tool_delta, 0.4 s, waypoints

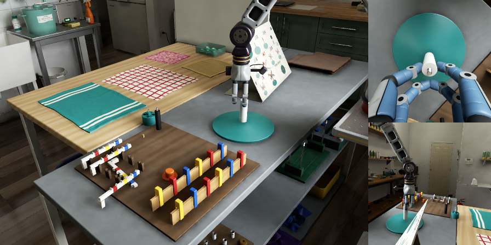R 188 526 1085, 0 100 -1, -15 -1 -99, 21, tips 18 -18 146, 18 18 147, -18 5 141, -18 -5 141. Base. Camera 1499, -2 49 87, 100 4 0

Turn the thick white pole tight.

R506486499501500607486t500535479i500452467m500468476r500532476 B500500500
